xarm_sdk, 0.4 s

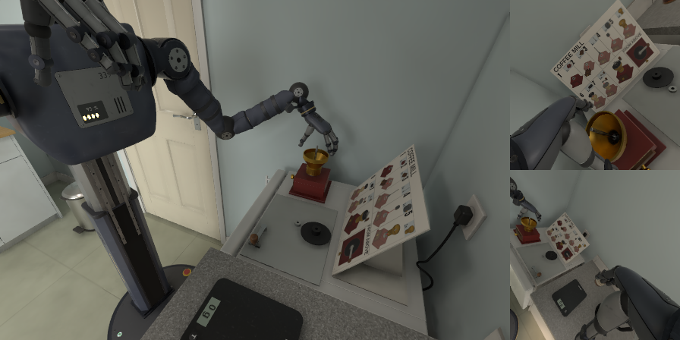R 372 -94 566, 0 0 -100, 82 57 0, 96, tips 15 -12 123, 21 106 124, 4 106 125, -13 107 122, -28 104 102. L 417 578 196, -1 2 -100, -100 -2 1, 96, tips 20 17 121, 20 -110 122, 3 -110 123, -13 -109 119, -27 -102 103. Base. Camera 714 -215 626, -50 67 -54, 80 60 0
right.set_servo_cartesian([371.7, -94.5, 566.4, 180.0, 0.1, 124.8])
right.set_gripper_position(850)
right.move_thumb(15.0, -12.0, 123.1)
right.move_index(21.1, 105.6, 124.2)
right.move_middle(4.0, 106.3, 125.3)
right.move_ring(-12.5, 106.7, 121.6)
right.move_little(-28.1, 104.4, 102.2)
left.set_servo_cartesian([417.1, 577.7, 196.4, 179.5, 1.2, -89.0])
left.set_gripper_position(850)
left.move_thumb(20.1, 16.8, 120.8)
left.move_index(20.0, -110.5, 122.2)
left.move_middle(2.5, -110.2, 122.6)
left.move_ring(-12.8, -108.9, 119.2)
left.move_little(-27.0, -102.2, 103.4)
base.move(0.0, 0.0, 0.0)

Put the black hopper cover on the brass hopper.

right.set_servo_cartesian([372.1, -94.6, 566.2, 180.0, 0.1, 124.8])
left.set_servo_cartesian([417.7, 578.0, 247.4, 179.5, 1.1, -89.0])
left.move_thumb(16.7, 22.4, 117.4)
left.move_index(21.0, -115.5, 118.1)
left.move_middle(4.0, -115.4, 119.8)
left.move_ring(-12.8, -115.1, 116.6)
left.move_little(-27.3, -112.1, 97.0)
